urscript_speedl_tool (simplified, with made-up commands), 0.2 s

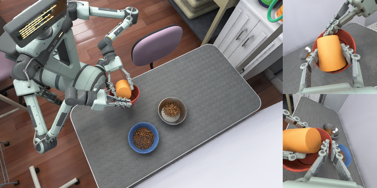R -57 776 268, 87 50 6, 22 -27 -94, 6. L -77 799 344, 38 37 -85, -93 18 -33, 73. Camera 1779, 1 93 38, 100 -1 0

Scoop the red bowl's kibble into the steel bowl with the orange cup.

right: speedl(in_tool([-0.025, 0.011, 0.012, 0.15, 0.05, 0.27]), a=5)
right: rq_move(254)
left: speedl(in_tool([0.003, 0.004, 0.020, -0.08, -0.69, 0.15]), a=5)
left: rq_move(108)
